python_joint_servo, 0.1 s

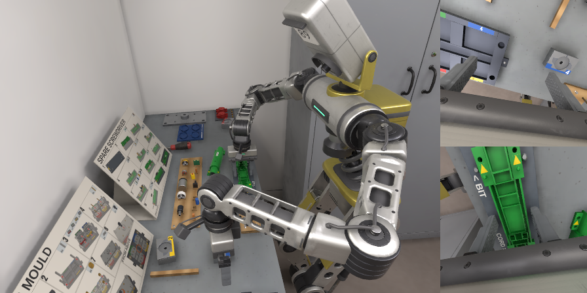R joints 47 55 -71 127 61 -91 -16, 314 -197 27, -1 -1 -100, 99 -10 -1, 54. L joints 77 56 -74 96 -97 96 -142, 465 297 153, 0 0 -100, 0 -100 0, 110. Torso joints 393. Base. Camera 496 766 758, -8 -85 -52, -99 14 -7
right.servo_j([0.824, 0.961, -1.244, 2.216, 1.067, -1.581, -0.282])
right.gripper.move(0.054)
left.servo_j([1.346, 0.982, -1.285, 1.675, -1.684, 1.681, -2.472])
left.gripper.move(0.110)
torso.move(0.393)
base.move(0.000, 0.000, 0.000)

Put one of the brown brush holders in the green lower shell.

right.servo_j([0.894, 0.976, -1.225, 2.256, 1.149, -1.629, -0.255])
